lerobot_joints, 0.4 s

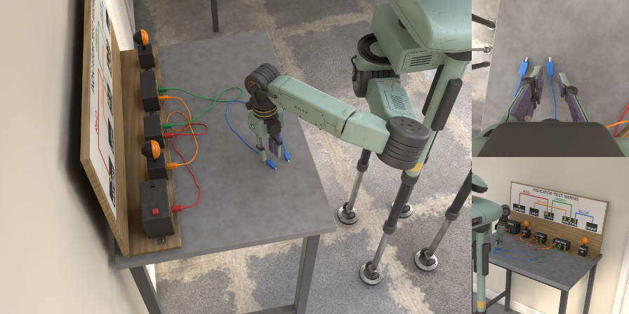R joints -82 107 76 129 70 97 19, 557 113 890, -5 12 -99, 92 38 0, 28. Torso joints 588. Base. Camera 763 974 1963, -8 -62 -78, -98 17 -3
{"j1.pos": -82.0, "j2.pos": 107.4, "j3.pos": 75.9, "j4.pos": 128.5, "j5.pos": 70.0, "j6.pos": 96.8, "j7.pos": 18.9, "grip.pos": 23, "t1.pos": 587.8, "forward.pos": 0.0, "left.pos": 0.0, "turn_left.pos": 0.0}

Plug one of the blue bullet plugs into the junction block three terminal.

{"j1.pos": -81.8, "j2.pos": 106.2, "j3.pos": 79.9, "j4.pos": 129.7, "j5.pos": 73.0, "j6.pos": 94.5, "j7.pos": 15.3, "grip.pos": 23, "t1.pos": 587.8, "forward.pos": 0.0, "left.pos": 0.0, "turn_left.pos": 0.0}
